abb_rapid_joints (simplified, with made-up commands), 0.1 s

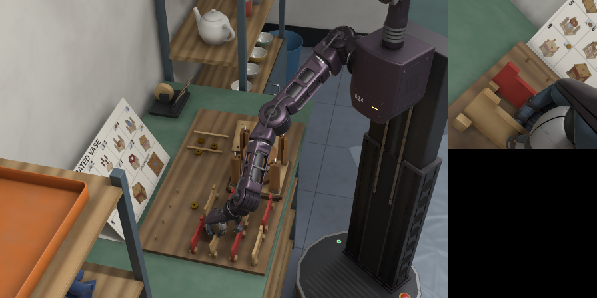R joints 64 5 -103 37 44 -66 108, 613 -119 63, 0 -1 -100, 61 -79 0, 3, tips 13 32 105, 20 48 105, 5 48 106, -8 34 50, -18 33 45. Torso joints 825. Base. Camera 1246 858 1468, -42 -61 -67, -80 60 -4
MoveAbsJ [63.8,4.5,-103.3,36.6,44.0,-66.5,108.2], v10, fine, tool0;
g_MoveTo 3.3;
Set_thumb [12.6,32.2,104.9];
Set_index [19.7,48.3,105.1];
Set_middle [5.4,48.0,105.7];
Set_ring [-8.1,33.6,50.0];
Set_little [-17.6,32.9,45.1];
Set_torso [825.2];
Set_base [0.0,0.0,0.0];

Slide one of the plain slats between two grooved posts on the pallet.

MoveAbsJ [66.0,7.3,-102.8,43.4,43.8,-70.1,109.5], v300, fine, tool0;
g_MoveTo 0.0;
Set_thumb [13.7,46.0,100.0];
Set_index [19.2,42.3,102.9];
Set_middle [4.5,41.0,102.6];
Set_ring [-8.2,33.6,48.5];
Set_little [-17.6,33.9,43.7];
